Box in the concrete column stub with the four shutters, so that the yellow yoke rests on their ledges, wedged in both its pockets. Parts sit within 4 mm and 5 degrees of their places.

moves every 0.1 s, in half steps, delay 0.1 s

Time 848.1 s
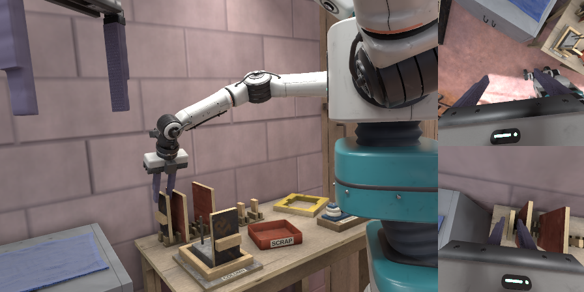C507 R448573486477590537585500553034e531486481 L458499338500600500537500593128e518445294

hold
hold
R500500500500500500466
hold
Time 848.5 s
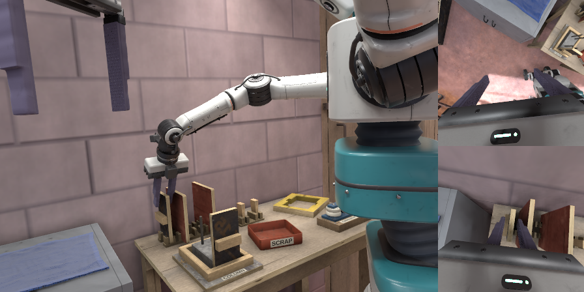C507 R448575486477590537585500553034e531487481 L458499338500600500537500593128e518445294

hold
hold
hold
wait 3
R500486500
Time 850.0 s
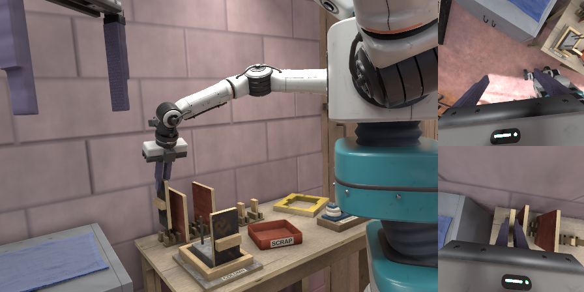C507 R448563486477590537585500553011e532480482 L458499338500600500537500593128e518445294

hold
R503498489500508500500
R507500478498518499500
R510500465498526499500
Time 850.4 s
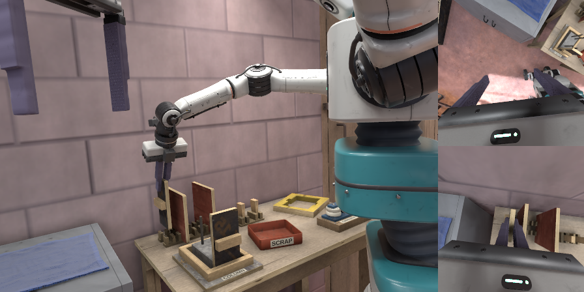C507 R448563484480590538588500548011e531480480 L458499338500600500537500593128e518445294

R514500457498532499500
R517498453498534499500
R520500454496536499500
R522500455494536499500
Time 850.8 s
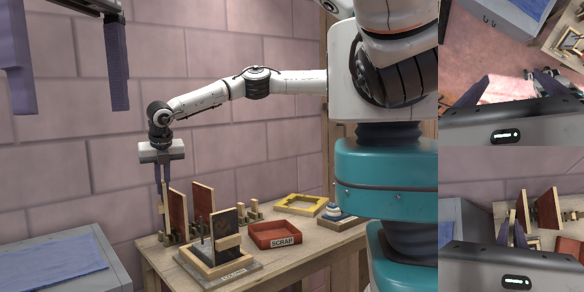C507 R452563475489591539596500527011e528482472 L458499338500600500537500593128e518445294

R522500457496534499500
R525500459496534499500
R525500461496536501500
R526500465496536501500
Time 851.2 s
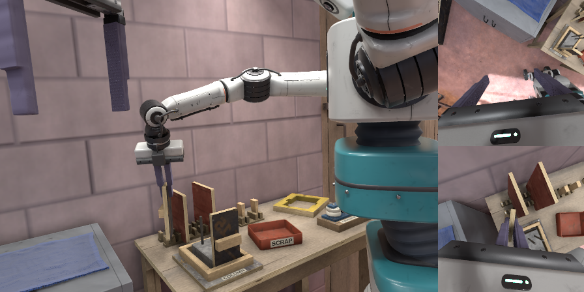C507 R458563465501593537600500496011e527485463 L458499338500600500537500593128e518445294

R527500469496536501500
R527500475498536500500
R527498483500536498500
R528498489501536498500
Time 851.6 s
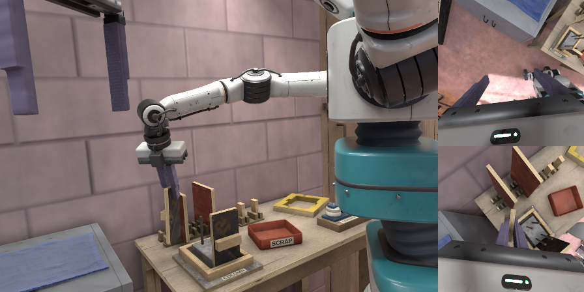C507 R463563460510593534596500472011e526486461 L458499338500600500537500593128e518445294

R528500495502534500500
R531500499504534499500
R532498503503536497500
R534498506503536497500
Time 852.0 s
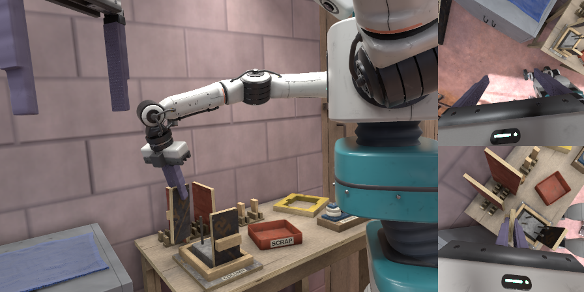C507 R469563459520593532585500447011e526487460 L458499338500600500537500593128e518445294

R535498508503536497500
R537498509505536495500
R537500509503534495500
R533500508503530497500
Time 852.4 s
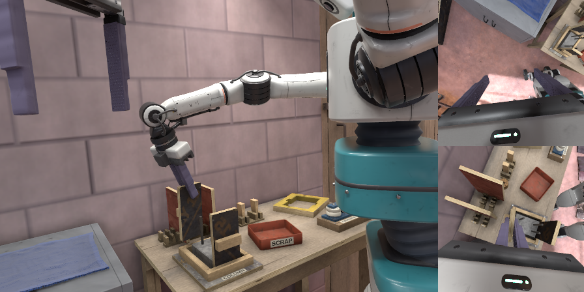C507 R477563460531591528567500426011e526487463 L458499338500600500537500593128e518445294

R529498507503526497500
R520498505501518498500
R509496504500510498500
hold
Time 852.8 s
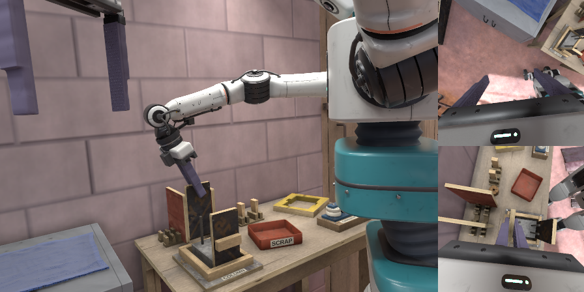C507 R483563462537590524554500416011e527486469 L458499338500600500537500593128e518445294

R502500500
hold
hold
hold
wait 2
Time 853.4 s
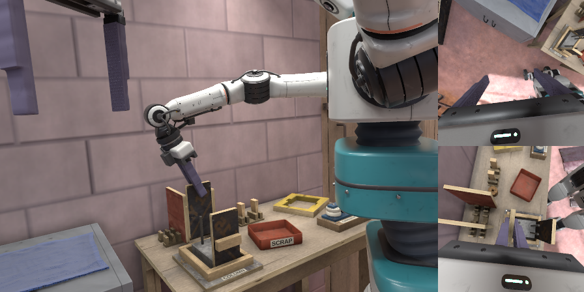C507 R483563462537590523553500415011e527486469 L458499338500600500537500593128e518445294

R500512498
R501524496
R502526493
R503522495
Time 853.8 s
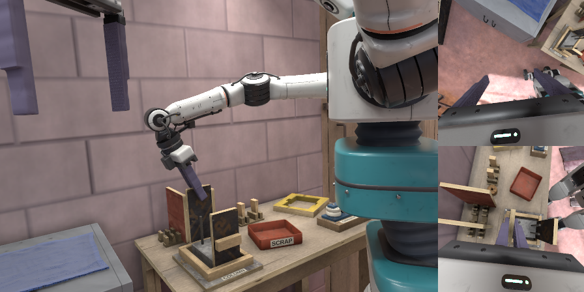C507 R483566462538590523553500415011e527488469 L458499338500600500537500593128e518445294

R503522497
R502526500
R500526500
R500524500
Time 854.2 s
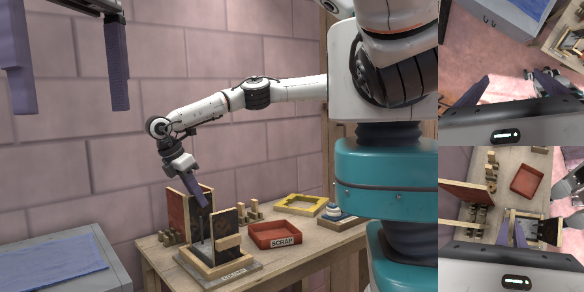C507 R483572461537590523553500415011e527491468 L458499338500600500537500593128e518445294

R500518500
R500512500
hold
hold
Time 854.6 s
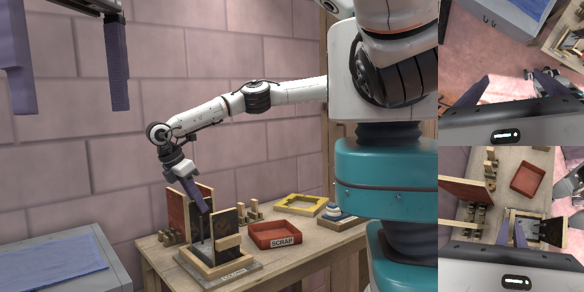C507 R483575461537590523553500415011e527493467 L458499338500600500537500593128e518445294

R500502498500500500518
hold
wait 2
R500502500
hold
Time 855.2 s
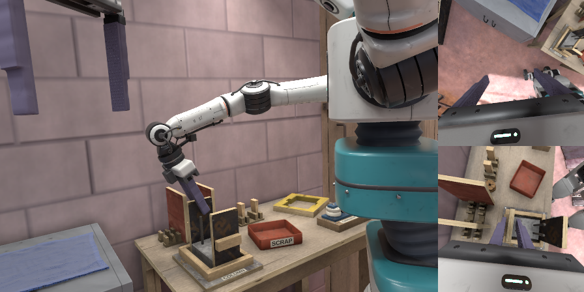C507 R483575461538590523553500415029e527494467 L458499338500600500537500593128e518445294

R500498500
R500494500
R500482500
R500468500
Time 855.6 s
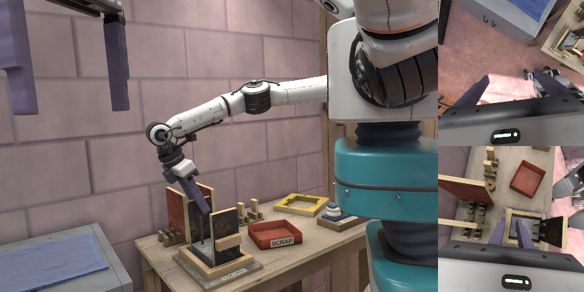C507 R483575461537590523553500415029e527493467 L458499338500600500537500593128e518445294

R500454502500500500505e502464508 Le500500500
R500444502500498500500
R499450506499492502500
R497472513497482505500
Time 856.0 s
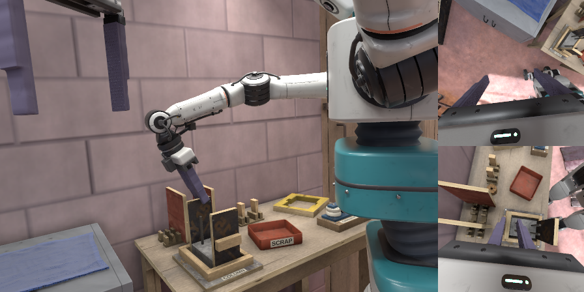C507 R483565461537590523554500416034e527486469 L458499338500600500537500593128e518445294

R497490519495472505500
R496496524493468506500
R494496524494466508500
R494498524494466508500
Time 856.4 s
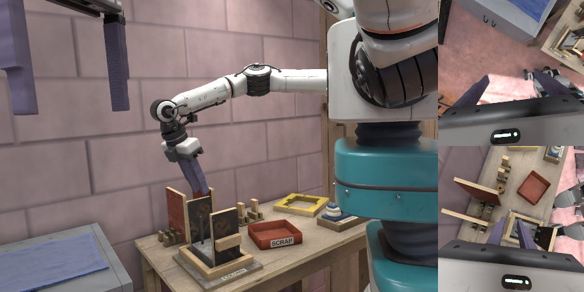C507 R483561465528592526569500427034e530480477 L458499338500600500537500593128e518445294

R495498522491466506500
R495498522491466504500
R495500522493466504500
R495500522491466504500
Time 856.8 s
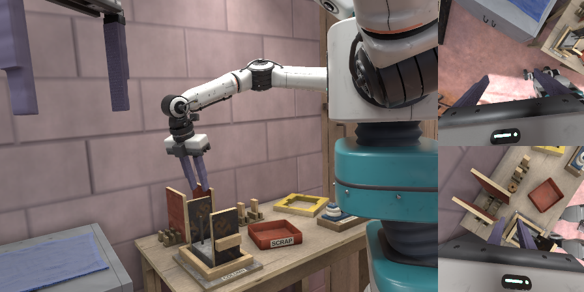C507 R481561470516595527585500448034e534476486 L458499338500600500537500593128e518445294

R495500522491466504500
R497500521491466504500
R497500521490466502500
R496500524490466500500
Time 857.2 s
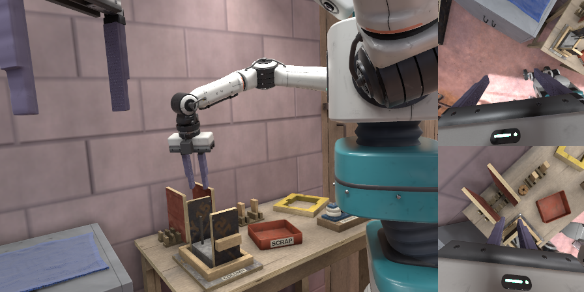C507 R480561475506597523596500472034e539474494 L458499338500600500537500593128e518445294

R498502523490466500500
R498504525490466500500
R499504531490466500500
R499504537490466500500
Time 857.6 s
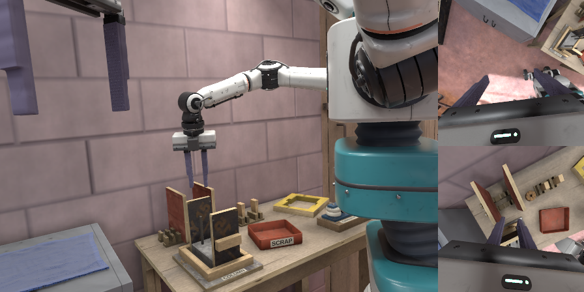C507 R480561480500599517600500498034e544475502 L458499338500600500537500593128e518445294

R500504543491466498500
R499504548491466498500
R502502551491466498500
R505502554491466496500
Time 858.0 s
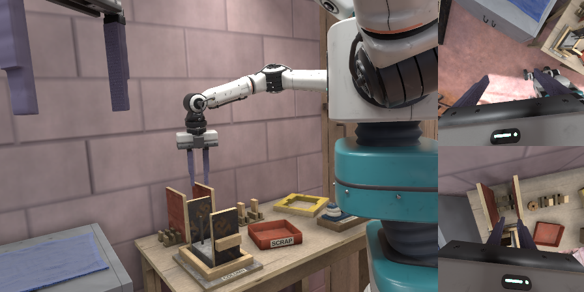C507 R479562490498600509597500525034e550478509 L458499338500600500537500593128e518445294

R504502550491468496500e514510515
R503500545493470496500e513504509
R504500532495478497500
R502498518498488499500
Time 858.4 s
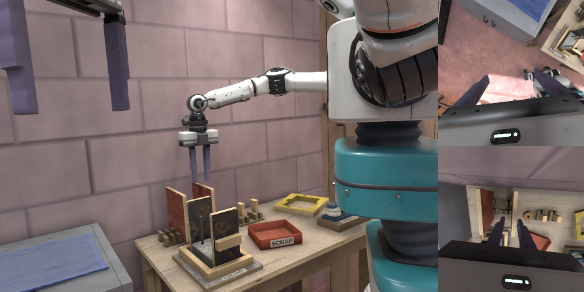C507 R480562501499600501588500547034e553480513 L458499338500600500537500593128e518445294

R500498508500494498500
R501500504500498500500
hold
hold
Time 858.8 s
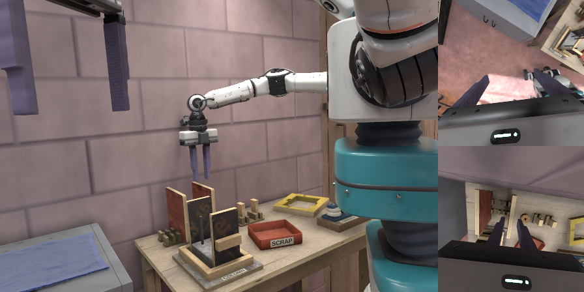C507 R481562503500600500585500553034e554481513 L458499338500600500537500593128e518445294

hold
hold
R500518500
R500536500
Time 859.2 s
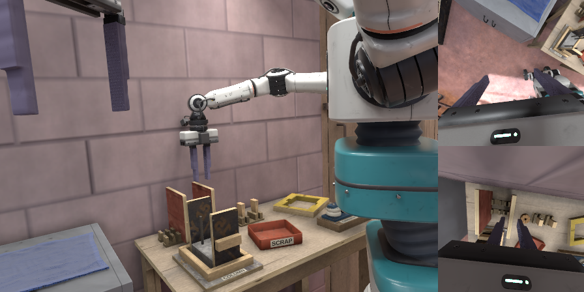C507 R481562503500600500585500553034e554480513 L458499338500600500537500593128e518445294

R500548500
R498550500
R498546499
R500536498
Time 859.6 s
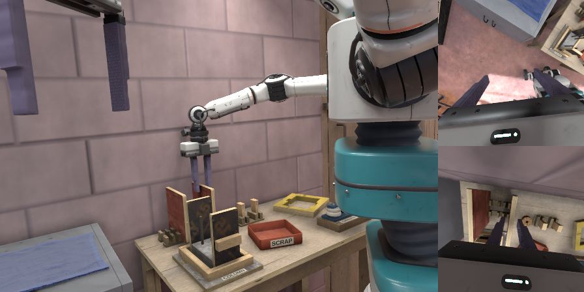C507 R481573504500600500585500553034e553485513 L458499338500600500537500593128e518445294

R500518500500500500500
hold
hold
R500500500500500500466
R500500500
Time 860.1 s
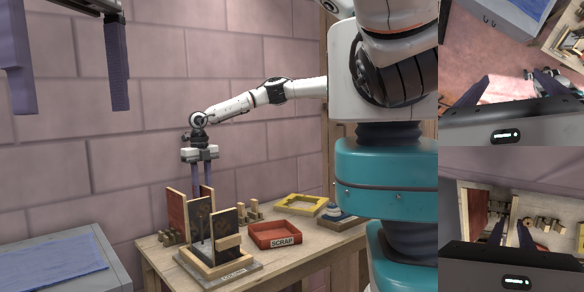C507 R481576503500600500585500553034e552488512 L458499338500600500537500593128e518445294

hold
hold
hold
hold
hold
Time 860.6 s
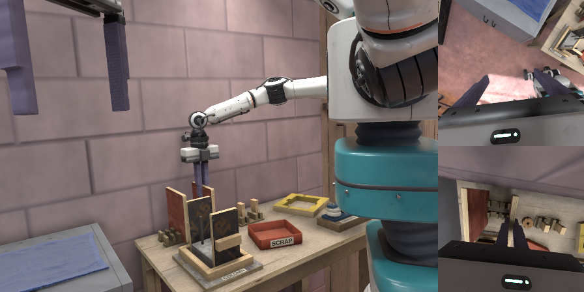C507 R481576503500600500585500553011e552488512 L458499338500600500537500593128e518445294

hold
R500486500
R500472500
R500454500
R500448500
R500454500
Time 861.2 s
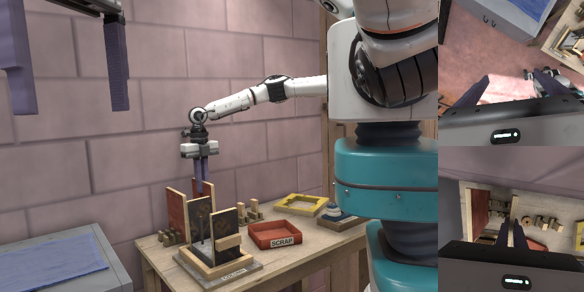C507 R481571503500600500585500553011e553485513 L458499338500600500537500593128e518445294

R500470500
R500484500
hold
hold
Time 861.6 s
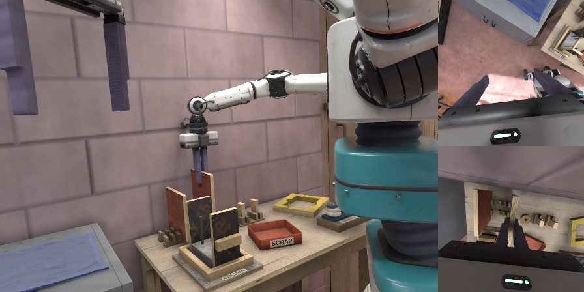C507 R481564503500600500585500553011e554482513 L458499338500600500537500593128e518445294

R510498483
R524498463
R536498444e517480510
R544498427
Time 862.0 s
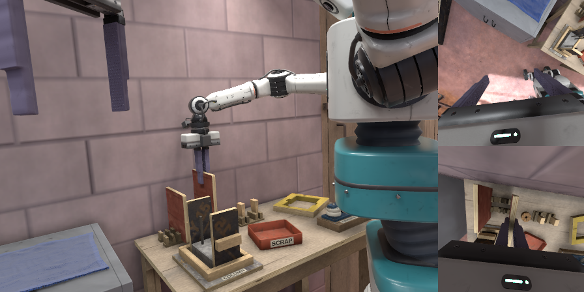C507 R483564500500600500585500553011e555481514 L458499338500600500537500593128e518445294

R550498420
R552500417
R547500416
R542498413
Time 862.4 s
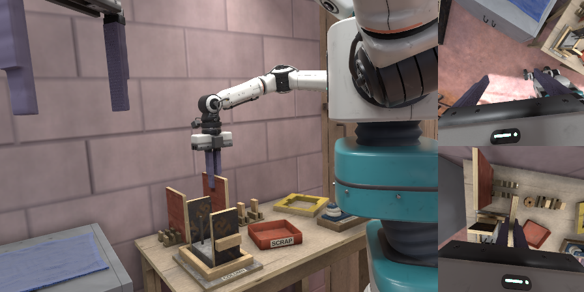C507 R495564480500600501585500553011e558477516 L458499338500600500537500593128e518445294

R531498410
R521498408
R509498420e463490466
R503498435
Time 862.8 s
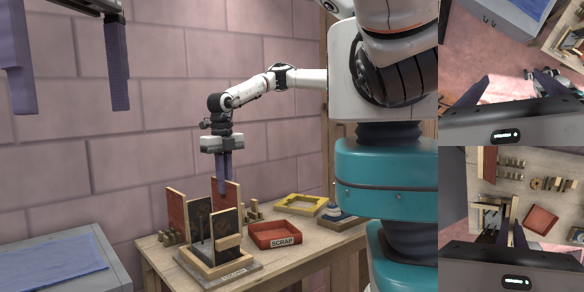C507 R501564463500600500585500552011e554476512 L458499338500600500537500593128e518445294

R500498459
R499498478
R498498492
hold
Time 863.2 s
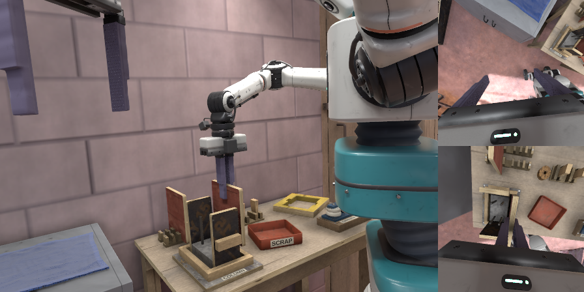C507 R501564453500600500585500553011e549475507 L458499338500600500537500593128e518445294

hold
R500500500
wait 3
R498512499
R495524497
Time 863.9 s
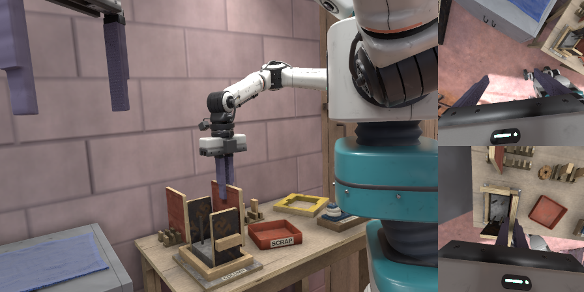C507 R501564453500600500585500553011e549475507 L458499338500600500537500593128e518445294

R493524496
R493520498
R498522499
R502524500
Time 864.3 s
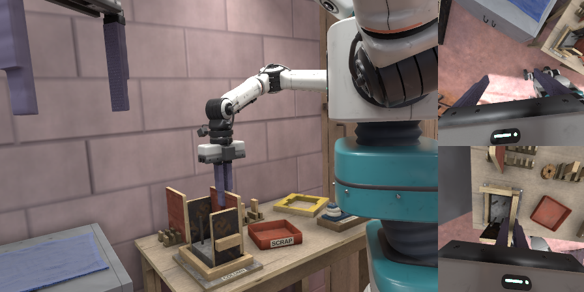C507 R500570452500600500585500553011e546479505 L458499338500600500537500593128e518445294

R502524501
R502522500502498500500
R500516500
R500510500
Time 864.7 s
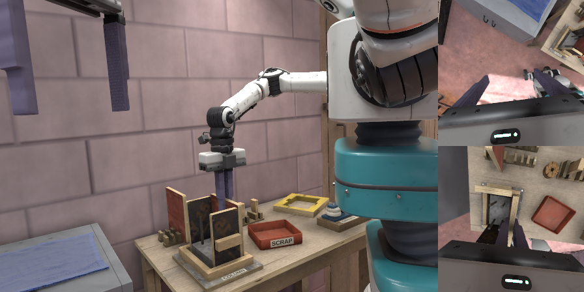C507 R500574452500600500585500553011e546481505 L458499338500600500537500593128e518445294

R500504502500500500500
hold
R502502500
hold
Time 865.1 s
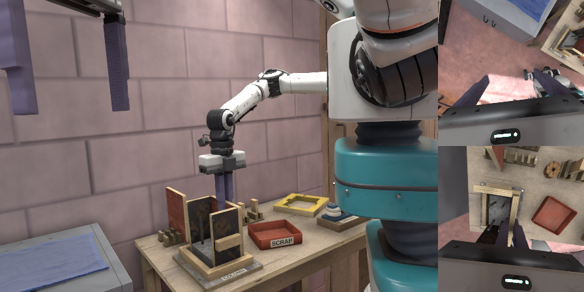C507 R500576452500600500585500553011e546482505 L458499338500600500537500593128e518445294

R502504500502500500523
hold
hold
hold
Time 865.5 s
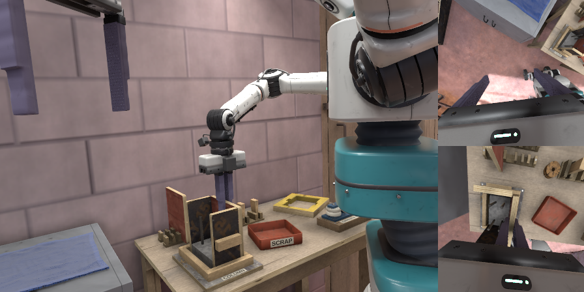C507 R500576452500600500585500553011e546481505 L458499338500600500537500593128e518445294

R500502500
hold
hold
R500496500
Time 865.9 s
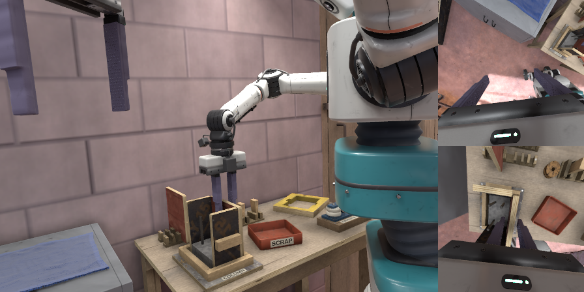C507 R500576452500600501585500553034e545482505 L458499338500600500537500593128e518445294

R500490500
R500474500
R500458500
R497442505
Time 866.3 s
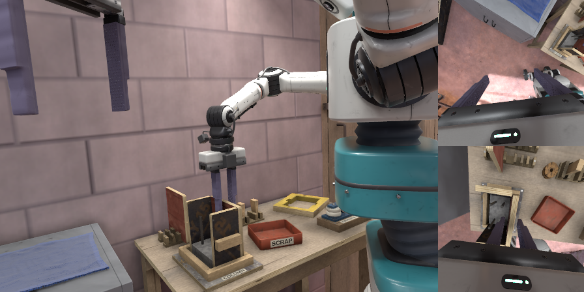C507 R500572452500600501585500553034e546480505 L458499338500600500537500593128e518445294

R490434511e511462501
R471438526502500501500
R453452545507500504500
R435474561510500506500
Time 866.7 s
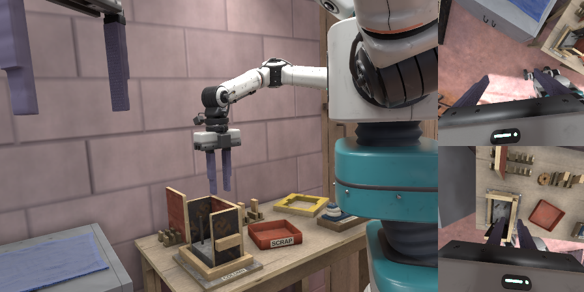C507 R495559456499600502585500553034e548473506 L458499338500600500537500593128e518445294

R423490571512500507500
R418504576515500509500
R418512576517500510500
R418518576517500510500
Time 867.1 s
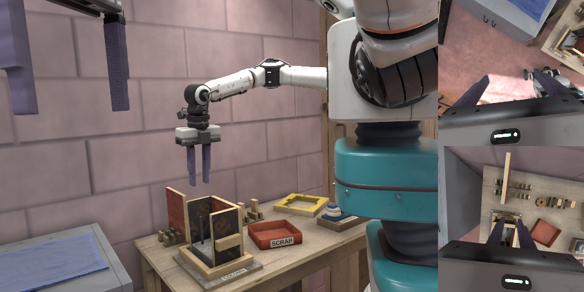C507 R476557474493599513585499553034e545474502 L458499338500600500537500593128e518445294

R420518575515500511500
R426518568515500511500
R438514557513500509500
R458510539510500508500
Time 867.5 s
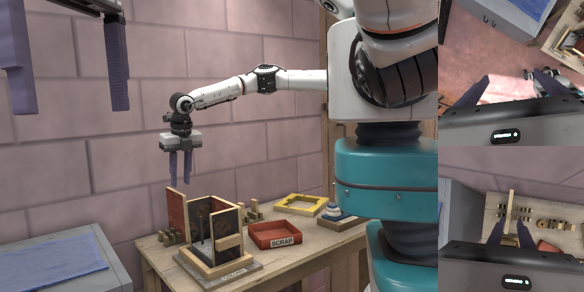C507 R462561487487597522585499553034e540478498 L458499338500600500537500593128e518445294

R478506520
R489502507
hold
hold
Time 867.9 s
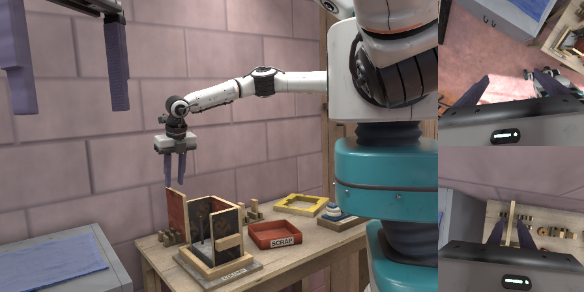C507 R458561491485596525585500553034e538481495 L458499338500600500537500593128e518445294

hold
hold
R500518500
R500538500e497514497
R500550500e494518493
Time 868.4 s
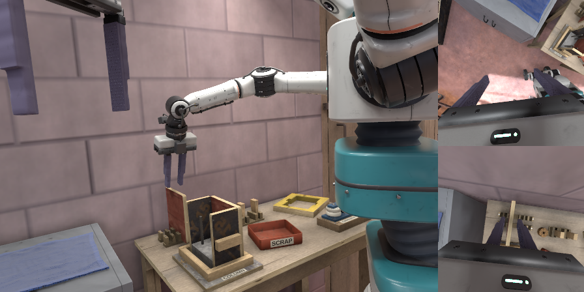C507 R457563491484596525585500553034e538481495 L458499338500600500537500593128e518445294

R500550500
R500544500
R500534500
R500518500
